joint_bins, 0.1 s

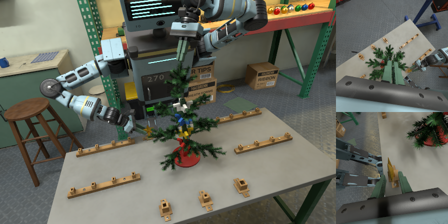R joints 81 78 -112 138 72 -22 -42, 220 -178 67, 0 71 -70, 100 0 0, 34. L joints 149 27 -80 105 110 -80 35, 427 9 528, 32 -38 -86, -76 -65 0, 5. Torso joints 424. Base. Camera 1113 -186 769, -82 15 -56, 24 97 -9

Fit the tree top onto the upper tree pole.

127 126 129 128 124 128 133 78 128 127 128 128 128 128 128 0 128 128 128 128
